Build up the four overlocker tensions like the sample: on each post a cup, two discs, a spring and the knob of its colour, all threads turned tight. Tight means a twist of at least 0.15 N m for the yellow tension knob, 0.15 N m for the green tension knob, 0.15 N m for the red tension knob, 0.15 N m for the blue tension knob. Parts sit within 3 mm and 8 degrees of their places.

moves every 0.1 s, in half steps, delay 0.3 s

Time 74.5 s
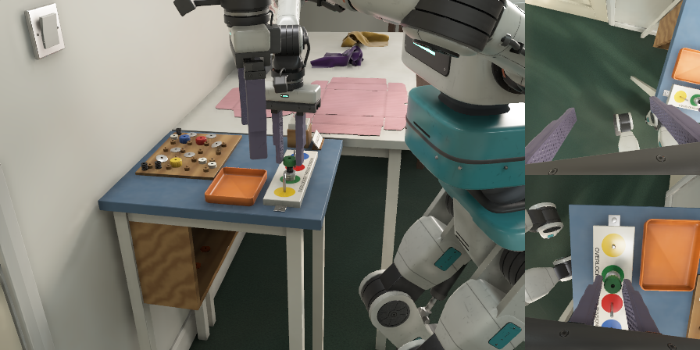C526 R513626518500600500407500535034e523538589 L496578440500600500488500599128e550523389

R500500500500500500492
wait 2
R500500500500546500500
R500500500500592500500e500492498
R500500500500606500500
R500500500500606500500
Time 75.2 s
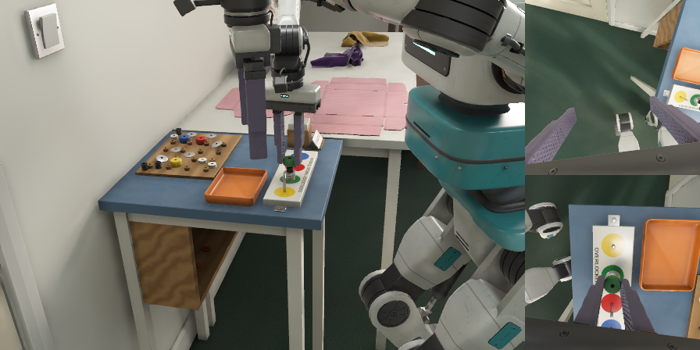C526 R513626518500600500408500540027e523538589 L496578440500600500488500599128e550523389

R500500500500608500500e502492500
R500500500500608500500
R500500500500608500500
R500500500500608500500e502488500
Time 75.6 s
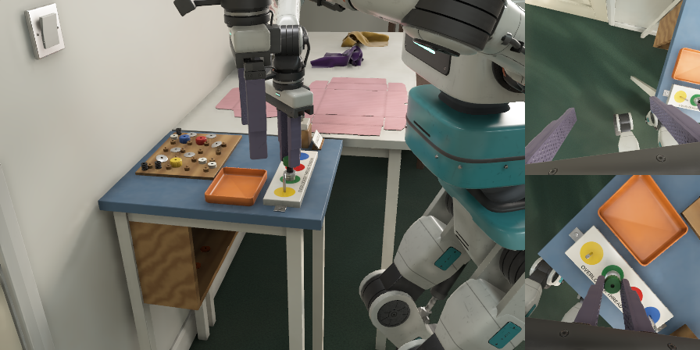C526 R513626517500600500465500594027e523537589 L496578440500600500488500599128e550523389

R500500500500606500500
R500500500500606500500
R500500502500608500500
R500500502500608500500e502488496
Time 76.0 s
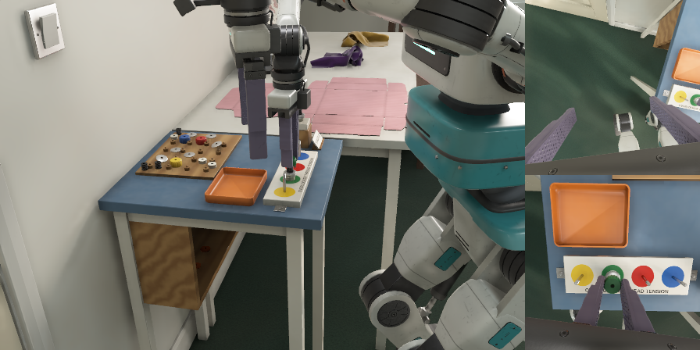C526 R513626517500600500554500584027e524535588 L496578440500600500488500599128e550523389

R500500502500608500500
R500500502500608500500
R500500502500608500500
R500500502500608500500e502488494
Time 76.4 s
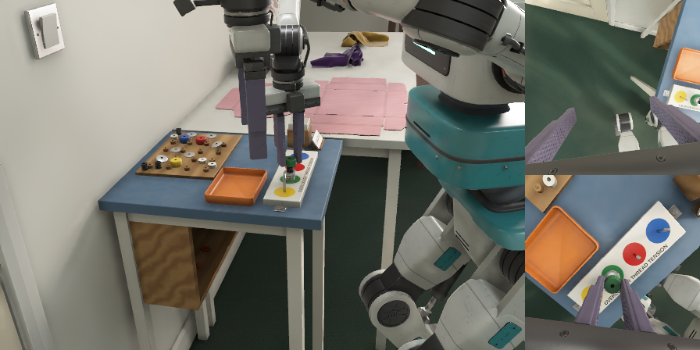C526 R513626517500600500596500527027e524533588 L496578440500600500488500599128e550523389

R500500502500608500500
R502500502500608500500
R502500502500606500500e502488494
R502500502500606500500
